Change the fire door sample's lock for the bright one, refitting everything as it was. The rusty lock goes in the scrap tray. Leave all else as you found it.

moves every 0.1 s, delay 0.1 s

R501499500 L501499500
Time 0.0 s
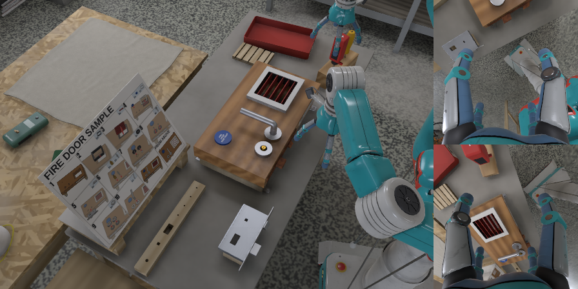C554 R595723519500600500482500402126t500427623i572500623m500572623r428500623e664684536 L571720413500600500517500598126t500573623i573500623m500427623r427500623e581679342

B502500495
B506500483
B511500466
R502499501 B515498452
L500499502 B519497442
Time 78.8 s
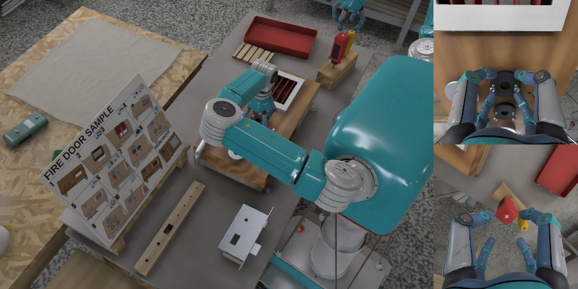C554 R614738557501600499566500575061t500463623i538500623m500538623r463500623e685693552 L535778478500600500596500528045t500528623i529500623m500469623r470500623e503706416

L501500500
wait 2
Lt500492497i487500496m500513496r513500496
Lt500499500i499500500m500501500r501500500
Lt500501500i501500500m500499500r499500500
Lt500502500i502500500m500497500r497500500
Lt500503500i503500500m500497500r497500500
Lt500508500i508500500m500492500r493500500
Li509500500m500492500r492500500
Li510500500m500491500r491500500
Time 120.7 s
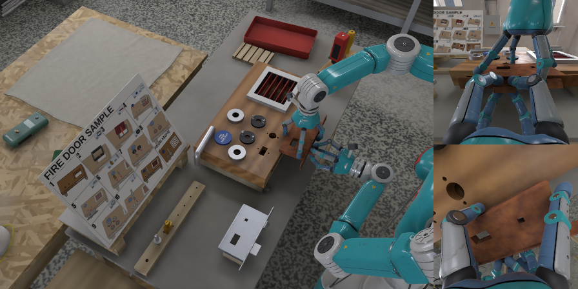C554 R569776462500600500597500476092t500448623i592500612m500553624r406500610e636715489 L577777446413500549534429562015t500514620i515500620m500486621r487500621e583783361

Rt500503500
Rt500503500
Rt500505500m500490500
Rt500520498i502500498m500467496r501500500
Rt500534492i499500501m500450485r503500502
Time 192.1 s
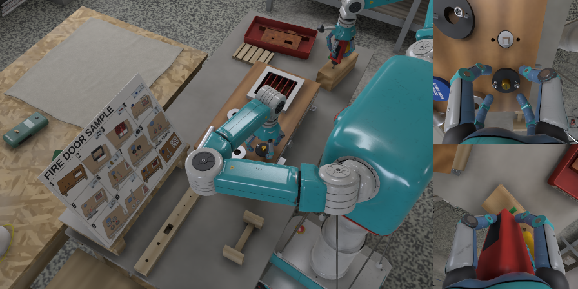C554 R614770557500600500566500576043t500472623i527500623m500529623r473500623e684701555 L537770451500600501596500526066t500538623i540500623m500459623r462500623e494721392

Rt500499500i495500500m500496500r505500500 L496480534i499500500
Rt500499500i499500500m500496501r499500500 L495492545m500502500
Rm500496501r499500500 L495498548
Rm500496500 L496499544500499501500
Ri498500499m500499499r502500499 L497498533
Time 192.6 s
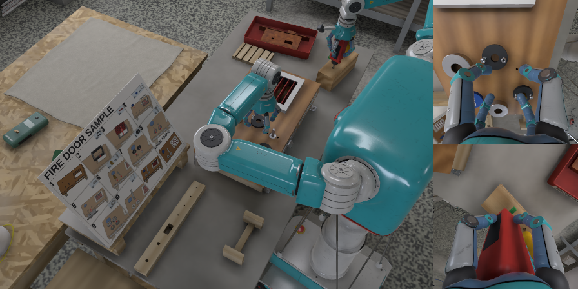C554 R614770558500600500566500576040t500471623i526500624m500525624r472500624e684700555 L535767475500600500596500527064t500538623i538500623m500461623r461500623e500718409

Rt500514495i479500491m500481491r521500492 L498498521
Rt500527486i463500477m500465477r537500478 L499499510
Rt500534478i456500464m500457464r544500465 L500499502500500500500
Rt500533480m500458466r543500466
Rt500532480i457500465
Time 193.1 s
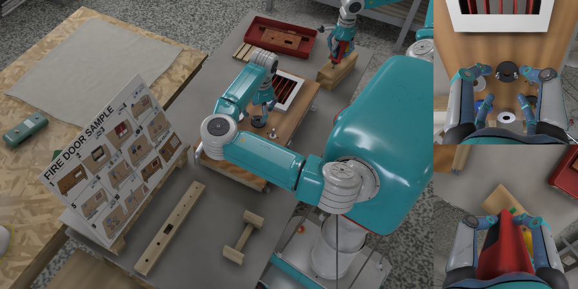C554 R614771557500600500566500576035t500474622i523500622m500522622r475500622e684701555 L534767478500600500596500527064t500538623i538500623m500461623r461500623e502718414

Ri457500466r543500467
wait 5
R501497500
hold
hold
L502506499500501500500
L503514499500502500500
L503519498500503500500
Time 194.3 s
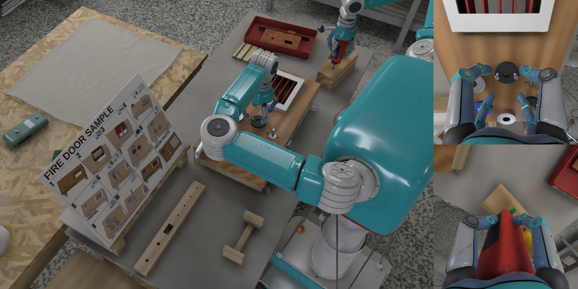C554 R614770558500600500566500576035t500474622i523500622m500522622r475500622e684701555 L535771478500600500597500525064t500538623i538500623m500461623r461500623e502720414

L503520498501503500500
L503517499
L501511499
L500505500
hold
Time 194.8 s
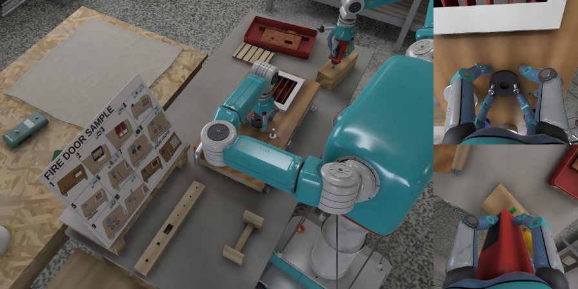C554 R614770558500600500566500576035t500474622i523500622m500522622r475500622e684701555 L535777478500600500597500523064t500538623i538500623m500461623r461500623e502724413

hold
Lt500495500i495500500m500505500r505500500
hold
Lt500495500
L501501499500500500500t500495500i495500500m500505500r499500500
Lt500495500i495500500m500505500r499500500
Lt500495500m500505500
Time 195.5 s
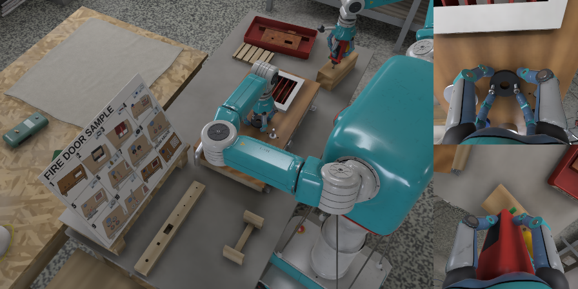C554 R614770558500600500566500576035t500474622i523500622m500522622r475500622e684701555 L535777478500600500597500524052t500531623i533500623m500466623r463500623e502724413

Lt500495500i495500500m500505500
Lt500499500i495500500m500505500
Lt500499500i499500500m500502500r502500500
Lt500492497i490500497m500512497r512500498
Lt500485494i481500493m500521493r521500494
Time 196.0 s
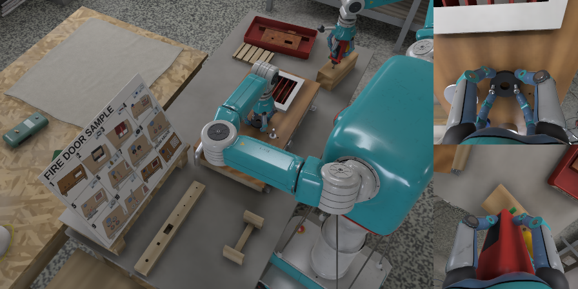C554 R614770558500600500566500576035t500474622i523500622m500522622r475500622e684701555 L535778478499600500597501523047t500528623i529500623m500467623r468500622e502724413

Lt500482492i475500489m500527489r525500491
Li477500490r520500493
Lr519500493
Lm500525491
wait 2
L501496500
Ri457501466m500459468r543501467 L502492500
L502488500
